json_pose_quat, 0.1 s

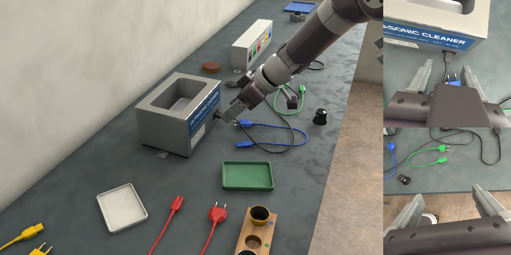R 295 -381 150, 66 17 -73, 26 -96 2, 94. L 565 -28 61, 63 10 -77, 15 -99 0, 58. Camera 206 620 538, 49 -65 -58, -82 -58 -5
{"right": {"position": [0.295, -0.381, 0.150], "rotation": [0.040, -0.922, -0.127, -0.364], "gripper": 0.094}, "left": {"position": [0.565, -0.028, 0.061], "rotation": [0.026, -0.938, -0.072, -0.337], "gripper": 0.058}}

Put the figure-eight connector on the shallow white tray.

{"left": {"position": [0.577, -0.026, 0.051], "rotation": [0.025, -0.939, -0.067, -0.337], "gripper": 0.046}}
